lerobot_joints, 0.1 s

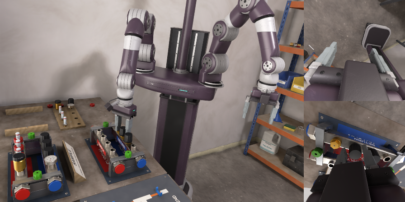R joints -12 21 51 83 0 25 -158, 418 -115 101, 0 0 -100, 17 99 0, 44. L joints 52 8 21 122 0 29 -52, 242 417 226, 0 0 -100, 0 -100 0, 94. Torso joints 769. Base. Camera 1235 276 600, -88 -30 -36, -35 93 10
{"right_j1.pos": -11.6, "right_j2.pos": 21.4, "right_j3.pos": 50.6, "right_j4.pos": 83.2, "right_j5.pos": -0.2, "right_j6.pos": 24.7, "right_j7.pos": -158.3, "right_grip.pos": 47, "left_j1.pos": 51.6, "left_j2.pos": 8.1, "left_j3.pos": 21.1, "left_j4.pos": 122.1, "left_j5.pos": 0.2, "left_j6.pos": 28.8, "left_j7.pos": -51.8, "left_grip.pos": 100, "t1.pos": 768.9, "forward.pos": 0.0, "left.pos": 0.0, "turn_left.pos": 0.0}

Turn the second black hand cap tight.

{"right_j1.pos": -11.6, "right_j2.pos": 21.3, "right_j3.pos": 50.6, "right_j4.pos": 83.4, "right_j5.pos": -0.2, "right_j6.pos": 24.5, "right_j7.pos": -165.4, "right_grip.pos": 33, "left_j1.pos": 51.6, "left_j2.pos": 8.1, "left_j3.pos": 21.1, "left_j4.pos": 122.1, "left_j5.pos": 0.2, "left_j6.pos": 28.8, "left_j7.pos": -51.8, "left_grip.pos": 100, "t1.pos": 768.9, "forward.pos": 0.0, "left.pos": 0.0, "turn_left.pos": 0.0}
